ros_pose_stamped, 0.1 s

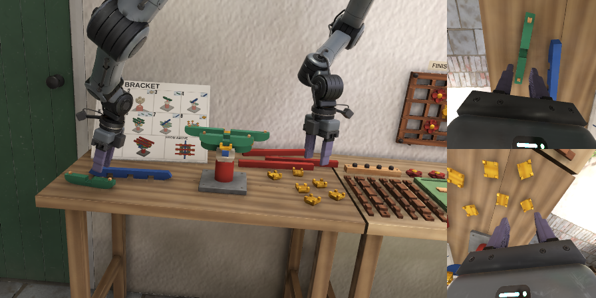R 72 -127 141, 0 0 -100, -100 0 0, 53. L 416 407 73, 18 19 -97, 70 -71 -1, 35. Base. Camera -670 707 508, 79 -53 -32, -54 -84 7
right_pose: {position: {x: 0.0715, y: -0.1271, z: 0.1413}, orientation: {x: 0.706, y: -0.708, z: 0.002, w: 0.001}}
right_gripper: {position: 0.0525}
left_pose: {position: {x: 0.4163, y: 0.4072, z: 0.0726}, orientation: {x: -0.917, y: -0.376, z: -0.120, w: 0.052}}
left_gripper: {position: 0.0349}
base: {forward: 0.0000, left: 0.0000, turn_left: 0.000}

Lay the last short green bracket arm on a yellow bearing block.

right_pose: {position: {x: 0.0713, y: -0.1273, z: 0.1416}, orientation: {x: 0.707, y: -0.707, z: 0.002, w: 0.001}}
left_pose: {position: {x: 0.4166, y: 0.4066, z: 0.0714}, orientation: {x: -0.917, y: -0.376, z: -0.121, w: 0.052}}
base: {forward: 0.0000, left: 0.0001, turn_left: 0.000}
